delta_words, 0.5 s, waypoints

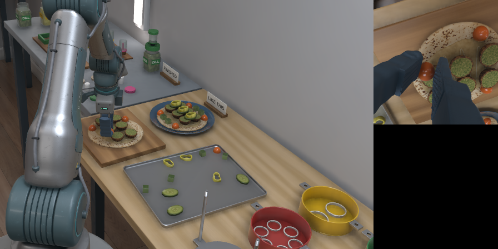R -166 791 1253, 0 98 18, -3 -18 98, 18. Base. Camera 868, 5 52 85, 100 -9 0

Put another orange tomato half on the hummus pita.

R left 12 down 5 away 5 ccw 2 close 2 B500500500
